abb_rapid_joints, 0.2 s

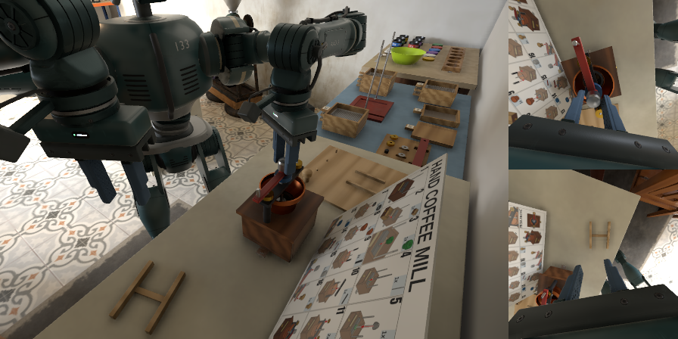R joints 108 27 -88 82 -75 102 87, 496 -118 273, 0 -1 -100, -50 -86 1, 40. L joints 105 39 -93 99 103 -95 150, 459 159 212, -1 0 -100, -100 -1 1, 32. Torso joints 347. Base. Camera 804 -62 512, -72 32 -62, 42 91 -2
T_ROB_R: MoveAbsJ [108.5,26.8,-88.4,81.8,-74.9,102.4,87.0], vmax, fine, tool0;
T_ROB_R: g_MoveTo 39.6;
T_ROB_L: MoveAbsJ [105.5,39.0,-92.8,98.8,103.3,-95.2,150.5], vmax, fine, tool0;
T_ROB_L: g_MoveTo 31.9;
Set_torso [347.1];
Set_base [0.0,0.0,0.0];

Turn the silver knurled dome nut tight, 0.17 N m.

T_ROB_L: MoveAbsJ [105.5,39.0,-92.7,98.8,103.3,-95.2,150.6], vmax, fine, tool0;
T_ROB_L: g_MoveTo 25.9;
Set_base [0.0,-0.1,0.0];
